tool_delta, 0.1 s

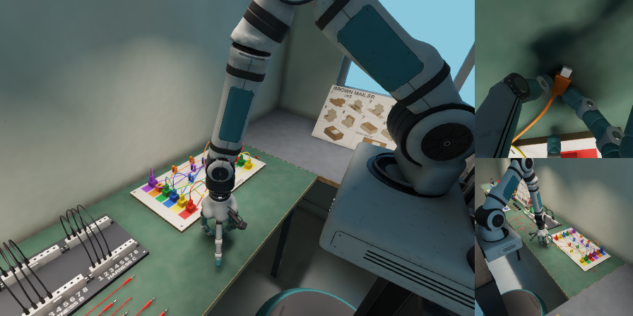R -17 585 506, 1 100 5, -96 -1 27, 55, tips 0 -15 149, 112 -36 129, 13 10 147, -44 61 147, -54 -18 147. Base. Camera 1367, 4 54 84, 100 -7 0

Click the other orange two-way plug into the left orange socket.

R499501489500500500485t500505498i499501501m497494497r500500500l500500500
